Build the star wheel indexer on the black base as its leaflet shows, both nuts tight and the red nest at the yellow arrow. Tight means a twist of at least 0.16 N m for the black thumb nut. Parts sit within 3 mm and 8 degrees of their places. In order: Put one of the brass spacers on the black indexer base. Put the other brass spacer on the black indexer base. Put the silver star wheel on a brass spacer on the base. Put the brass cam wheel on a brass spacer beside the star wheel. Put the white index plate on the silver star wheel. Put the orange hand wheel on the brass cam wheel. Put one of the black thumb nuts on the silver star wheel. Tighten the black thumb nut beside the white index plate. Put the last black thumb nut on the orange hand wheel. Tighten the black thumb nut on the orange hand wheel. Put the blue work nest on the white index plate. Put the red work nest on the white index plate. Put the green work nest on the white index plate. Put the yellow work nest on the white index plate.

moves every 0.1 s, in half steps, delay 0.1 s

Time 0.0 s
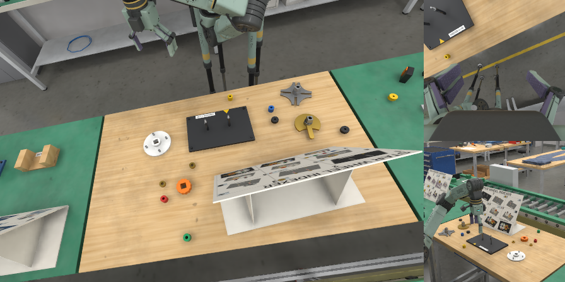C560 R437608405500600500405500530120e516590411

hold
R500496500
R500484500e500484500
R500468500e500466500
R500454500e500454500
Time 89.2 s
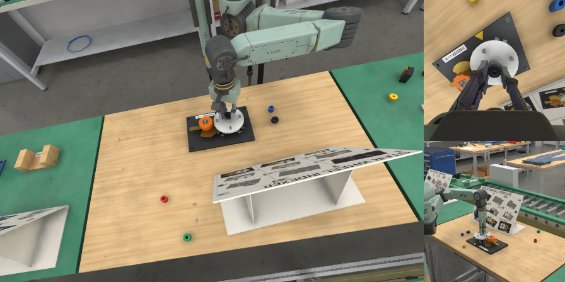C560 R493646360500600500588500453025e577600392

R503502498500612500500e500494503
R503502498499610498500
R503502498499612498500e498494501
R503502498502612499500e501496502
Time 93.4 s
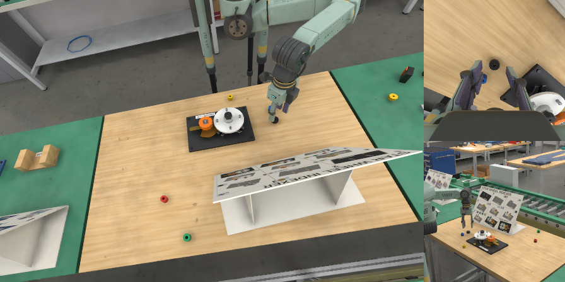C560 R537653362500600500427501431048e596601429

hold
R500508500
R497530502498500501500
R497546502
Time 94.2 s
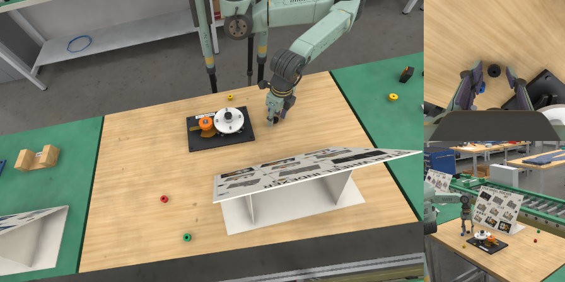C560 R537663362500600500427500431048e597606430

hold
hold
R500500500500500500460
R500500500500500500460
R500500500500500500460
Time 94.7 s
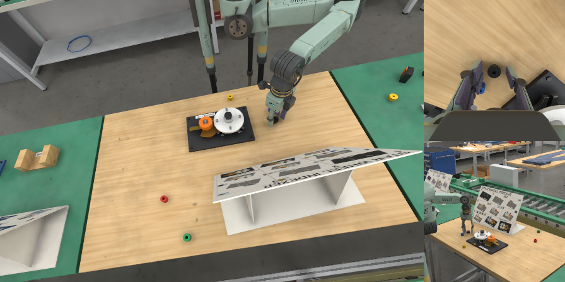C560 R537663362500600500427500431045e597606430

R500500500500500500460
R498498501500500500466
hold
R500500500
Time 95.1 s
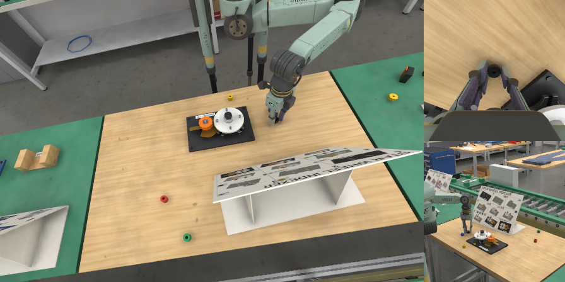C560 R537663362500600499427500431026e597606430

hold
hold
hold
R500490500
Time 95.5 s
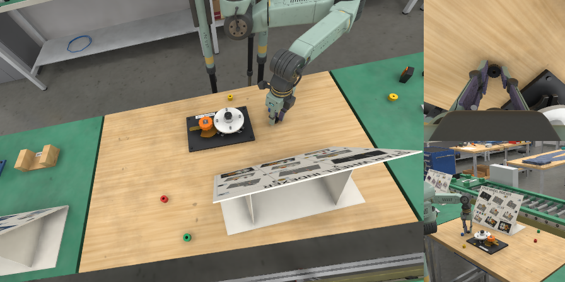C560 R537663362500600500427500431025e597606430

R497464500500498500500
R489436498503490500500
R468412496503472500500
R446408495500454500500e472420468
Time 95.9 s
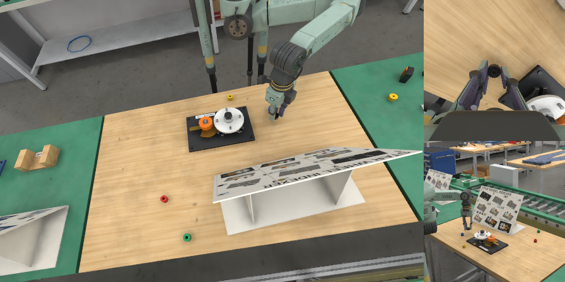C560 R536656362500600500429500429025e597602429

R429426495500440500500e465422459
R419452495500434500500
R414472494500428500500e462462438
R414486494500428500500e468488432
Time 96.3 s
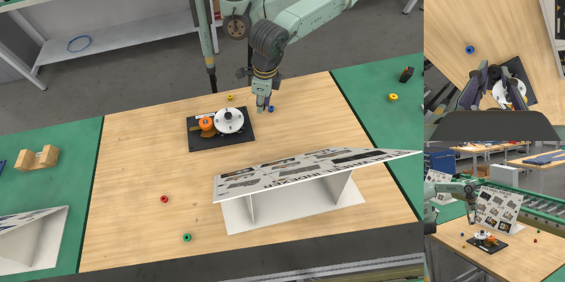C560 R520640361501600500468500405025e590587421

R417494492500430503500e466500430
R415496493500428503500e460494432
R416500494500428500500e455496432
R416500494500428500500e451508427
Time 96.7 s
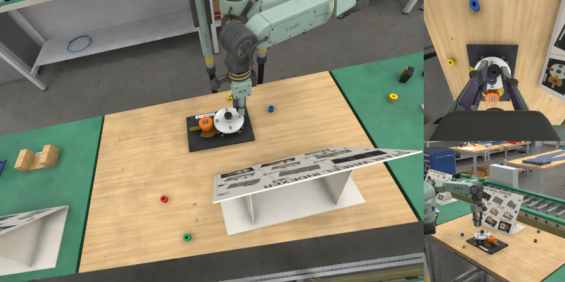C560 R502638360500600500519500402025e582584406

R415500493498428501500e448502432
R415500493498428501500e445500436
R414502494500426500500e440504435
R422506495500432500500e443514440
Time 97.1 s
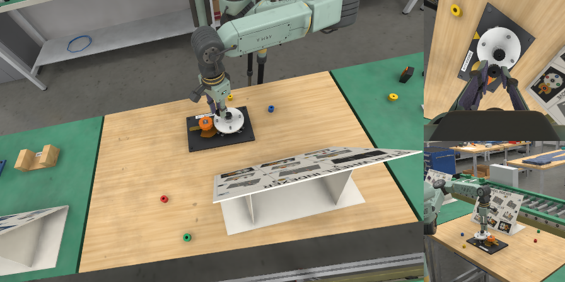C560 R485638358500600500566500424025e570584391

R435512496498444501500e451506457
R453514497498460501500e467496475
R477510499498480501500
hold
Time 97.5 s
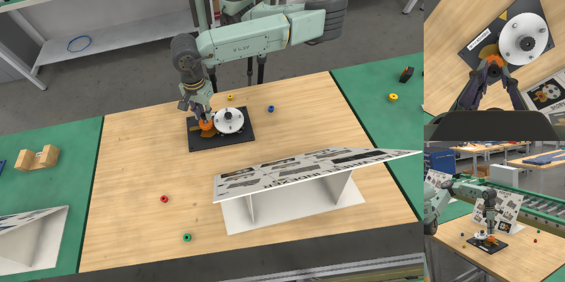C560 R472641357500600500588500453025e560585382

hold
hold
R502504499
R503512498
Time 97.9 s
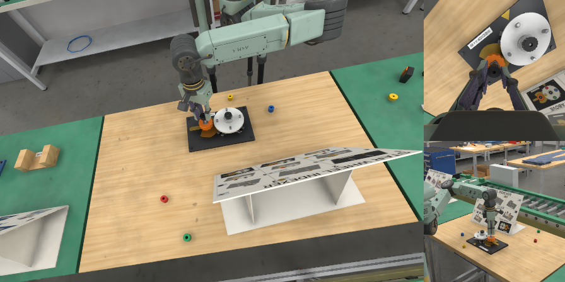C560 R472641357500600500588500453025e559585381

R502514499
R499514498
R500514500
R500514500
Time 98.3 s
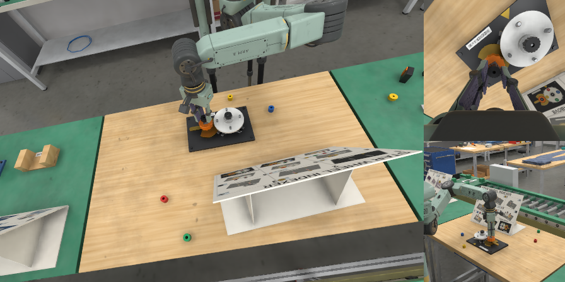C560 R473643357500600500588500453025e560586381

hold
hold
hold
R500500500500524500500
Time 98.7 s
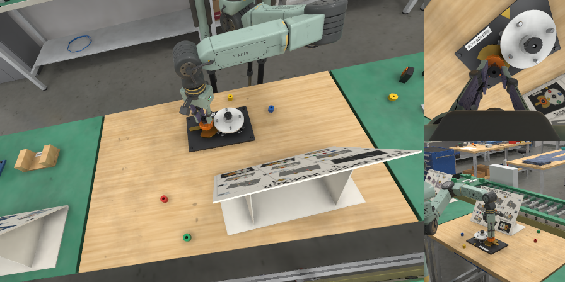C560 R473645357500600500588500453025e560586381

R500500500501554502500
R500500500501584502500
R500500500500606500500
R500500500501616502500
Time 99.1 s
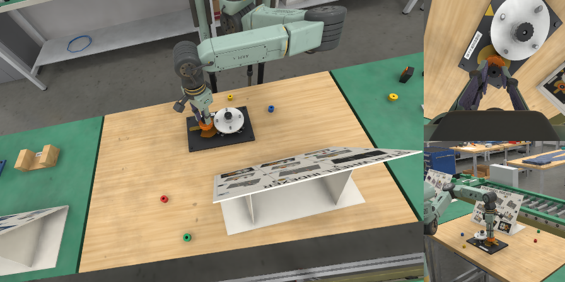C560 R473645357500600500560500420025e560590379

R500500500501616502500
R500500500501616502500
R500500500501618502500e498510497
R500500500501614502500
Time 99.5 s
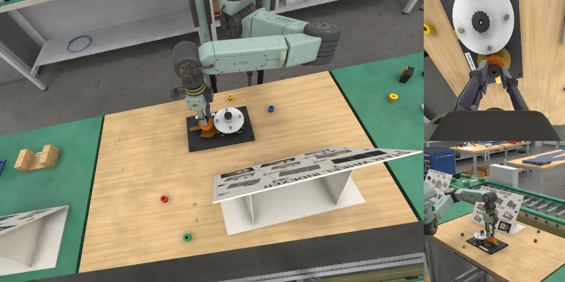C560 R472645357500600500480500402025e560599376

R500500500501616502500e501498502
R500500500500618500500e500498500
R500500500500618500500
R500500500500618500500e500498500
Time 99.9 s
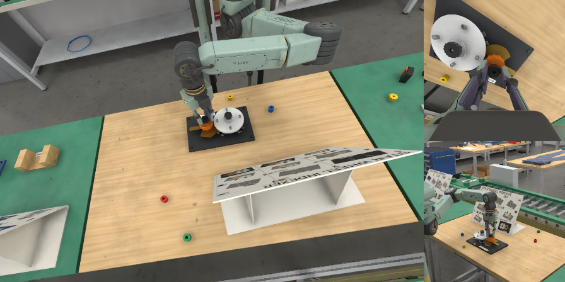C560 R472645357500600500414500450025e560598377

R500500500500618500500
R500500500498616501500e501498502
R502500499501616502500e502494503
R502500499498616501500
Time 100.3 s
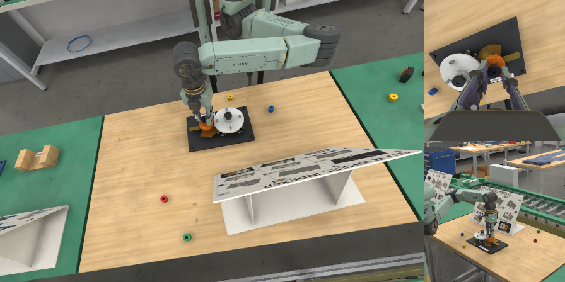C560 R472645357500600501402500522025e559600376

R502500499498612501500
R502500499501594502500
R502500499501572502500
R500500500500540500500
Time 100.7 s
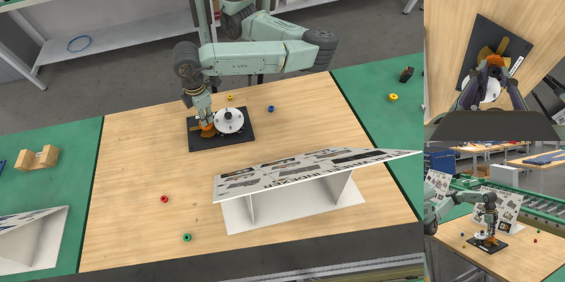C560 R472645357500600501451499587025e559603375

hold
hold
hold
R502500499500474500510
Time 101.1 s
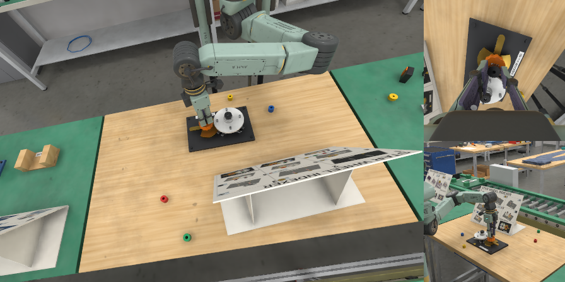C560 R472645357500600501462500592025e559604374

R502500499500442500509
R499500498500408500500
R499500498500390500500
R500500500500380500500
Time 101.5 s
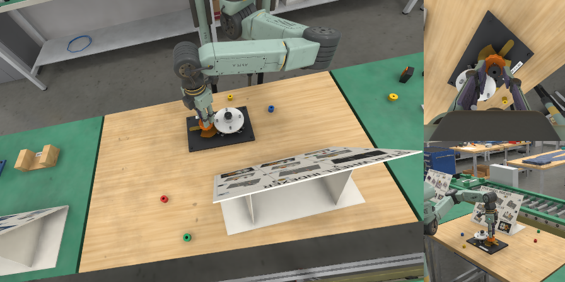C560 R473645357500600501430500572034e559601375

R500500500500378500500e505452516
R500500500500376500500
R500500500500376500500
R500500500500376500500
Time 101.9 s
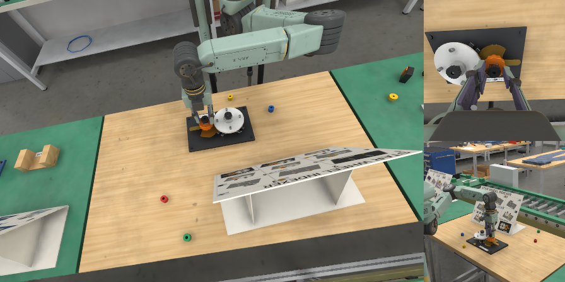C560 R472646357500600500402500481034e560592378

R500498500500376500500e499486506
R500498500500376500500e500496503
R502500499500376500500e502506499
R502500499500376500500e500496503
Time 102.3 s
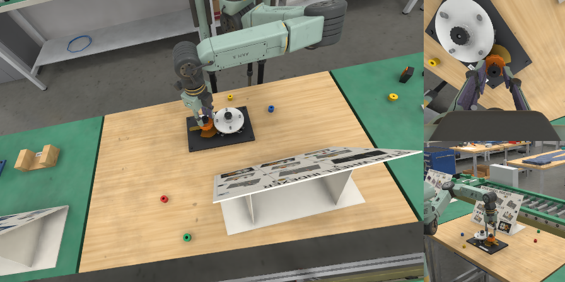C560 R472645357500600500443500418034e560587380

R500500500500376500500e499504498
R500500500500376500500e498496501
R500500500500376500500e499502498
R501500502502374499500e500494503
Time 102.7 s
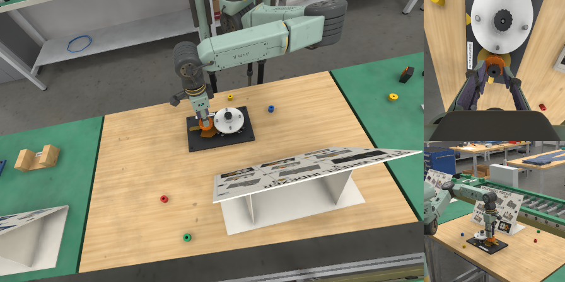C560 R472645357500600500528500404034e560587381

R500500500502376499500e499504498
R500500500500378500500e500496503
R500500500500378500500e502504499
R501500502499378498500e498494501
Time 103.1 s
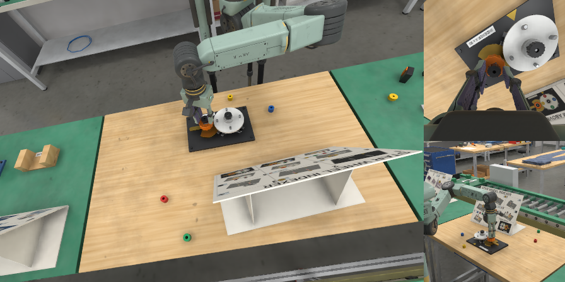C560 R473645357500600500596501473034e560587381

R500500500500376500500e499502498
R500500500500376500500e502506499
R500500500502376499500e500506497
R500500500502378499500
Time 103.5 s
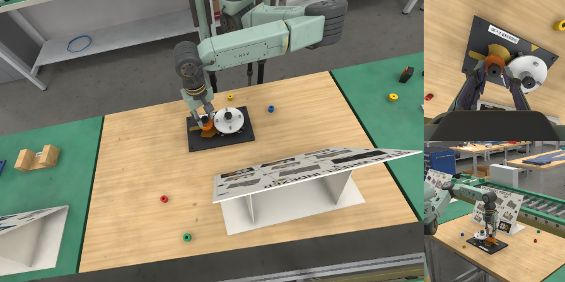C560 R473645357500600500581500559034e560587381

R498500501500382500500e495464514
R500500500500396500500e498482507
R500500500500424500500e500508497
R500500500500458500500
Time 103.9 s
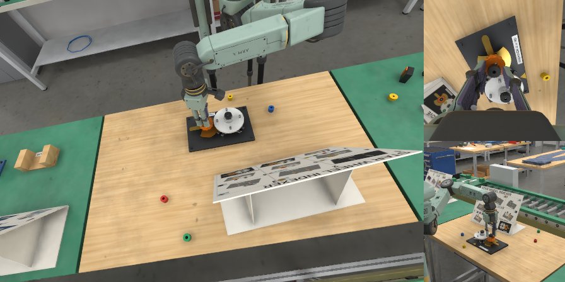C560 R473645357500600500515500599034e559583382

R500500500500486500500
hold
hold
R500500500500528500487
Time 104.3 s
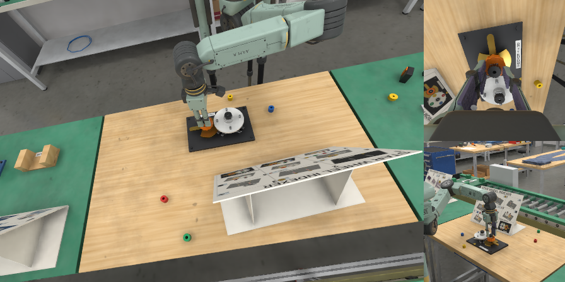C560 R472645357500600500503500600034e560584382

R500500500500558500500
R500500500500588500500e504538485
R500500500500610500500
R500500497500624500500
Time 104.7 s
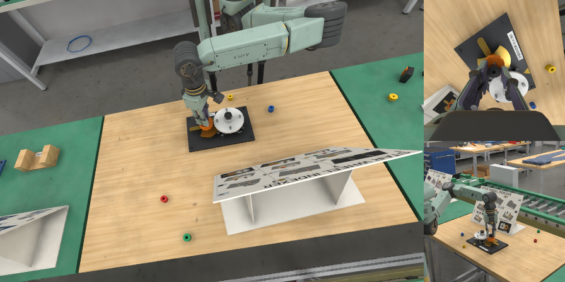C560 R473645357500600501549499587026e560588380

R500500497498622501500
R500500497498622501500e499546486
R499500498498626501500e498528491
R499500498501622502500e500508497
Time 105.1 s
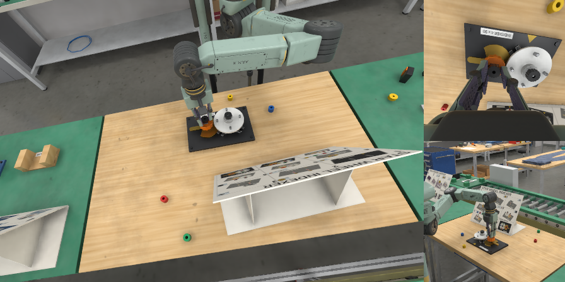C560 R473645357500600500599500516025e560597377

R499500498501622502500e502506499
R499500498500624503500e502496503
R500500500500626503500
R500500500498622501500e501500502
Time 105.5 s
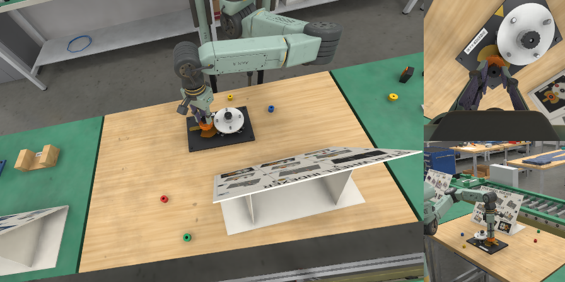C560 R473645357500600500575500434025e560598376

R500500500500624500500e499502498
R500500500500626500500e500498500
R500500500500624500500e501496502
R500500500500624500500e500502500
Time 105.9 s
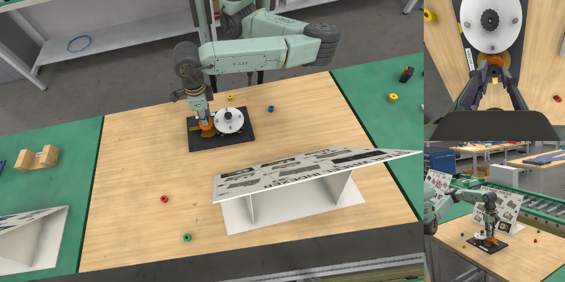C560 R472645357500600500494500400025e560599376

R500502500500622500500e501496502
R500502500500622500500
R500502500500622500500e500500500
R500502500500624500500e501498502
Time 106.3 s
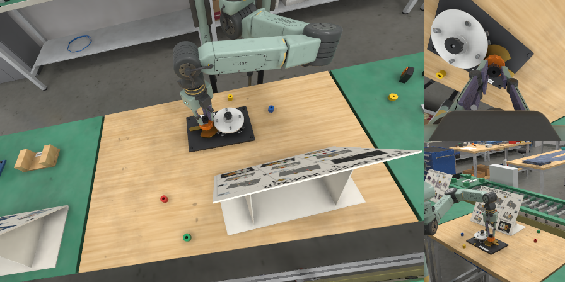C560 R472646357500600500419500441025e559599376

R502502499500626500500e500500500
R502502499500624500500e501498502
R502502499500624500500
R502502499500624500500e500500500
